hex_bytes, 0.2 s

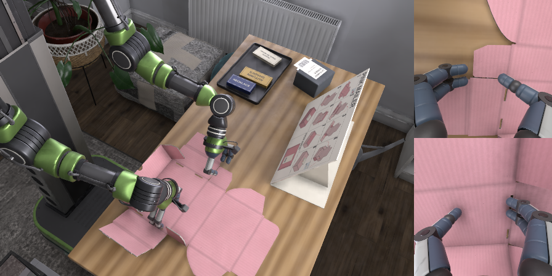R -92 1082 513, 0 100 0, -55 0 -84, 79, tips 0 -48 144, 12 48 146, -12 49 145. L 81 1075 672, 19 96 -19, -56 -5 -83, 48, tips 0 33 129, 12 -32 131, -12 -32 130. Base. Camera 1900, 3 80 60, 100 -3 0

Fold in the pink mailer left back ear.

80080080080080080065580080080080080080080080080082D7EC812802830807A06800800800800800800800800800800800800
